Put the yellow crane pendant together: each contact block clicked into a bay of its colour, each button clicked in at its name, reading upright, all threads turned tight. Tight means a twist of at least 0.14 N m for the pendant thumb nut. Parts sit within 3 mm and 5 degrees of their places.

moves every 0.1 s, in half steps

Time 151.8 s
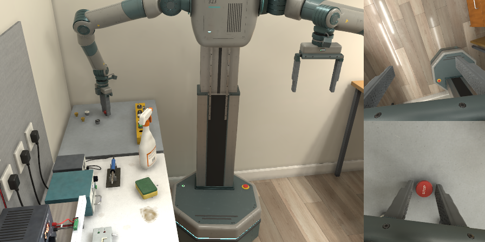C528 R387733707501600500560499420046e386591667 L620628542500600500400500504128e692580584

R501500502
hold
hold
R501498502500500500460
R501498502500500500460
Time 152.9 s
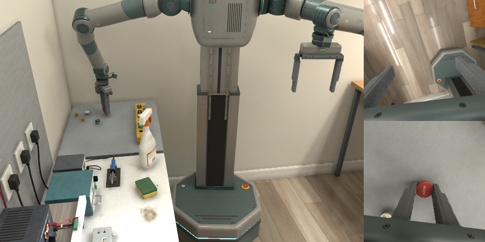C528 R387729707500600500560501420032e385587666 L620628542500600500400500504128e692580584

R532402468500484500500
R558426441499472498500
R576462419499462498500
R589488405499458498500
R591498400498454499500
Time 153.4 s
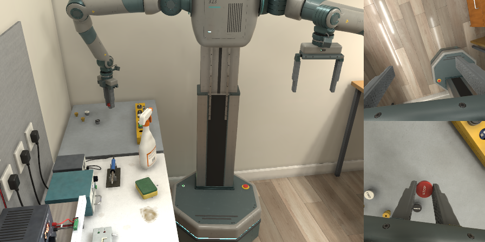C528 R398716694499600501575501434032e382572663 L620629542500600500400500504128e692580584

R593500399498452499500
R593500399498452499500
R597498396500450500500
R599498391500448500500
R604498388500446500500
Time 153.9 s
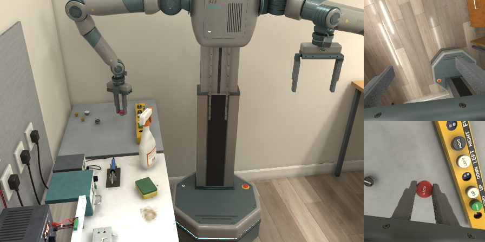C528 R419716671499600500593500465032e382573661 L620628542500600500400500504128e692580584

R606498387499446498500
R603498390499448498500
R598498394500450500500
R587500405500454500500
R568504426500464500500
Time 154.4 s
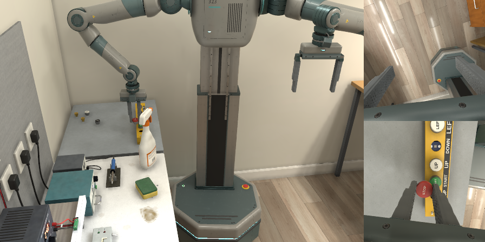C528 R440716647500600500600500502032e384586657 L620628542500600500400500504128e692580584

R547506453500476500500e512546469
R524506476e505524482
hold
R502500501500498500500
hold
